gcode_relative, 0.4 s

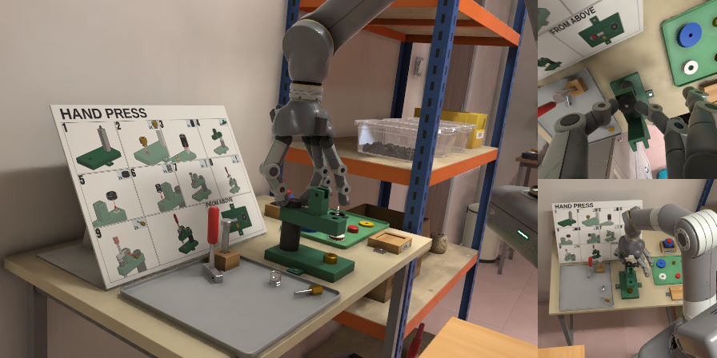R 512 -80 128, 0 0 -100, -83 -56 -1, 26, tips 0 -26 175, 30 98 175, 0 22 178, -30 94 176. Camera 508 816 343, 6 -98 -21, -99 -8 9

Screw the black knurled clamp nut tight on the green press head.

G91 G1 X-0.2 Y0.6 Z0.4 A-0.2 B0.3 C-11.9 S30.2
M100 (thumb) 0.0 -16.3 4.7
M100 (middle) 0.0 24.1 8.2
